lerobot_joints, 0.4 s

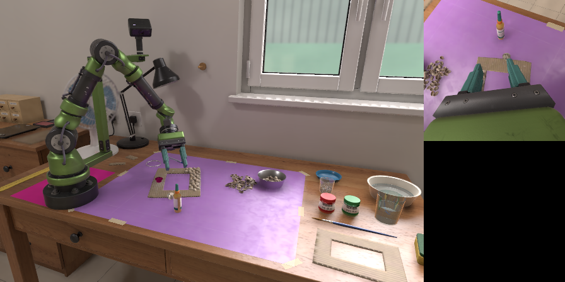R joints -41 26 14 118 -78 77 -59, 317 177 99, 46 -53 -71, -77 -64 -2, 54. Camera 755 -638 502, -33 89 -32, 94 35 0
{"j1.pos": -40.9, "j2.pos": 25.5, "j3.pos": 14.4, "j4.pos": 118.2, "j5.pos": -77.8, "j6.pos": 77.4, "j7.pos": -58.7, "grip.pos": 57}

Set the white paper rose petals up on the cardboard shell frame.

{"j1.pos": -32.0, "j2.pos": 25.9, "j3.pos": 13.7, "j4.pos": 120.0, "j5.pos": -68.6, "j6.pos": 69.2, "j7.pos": -56.1, "grip.pos": 57}
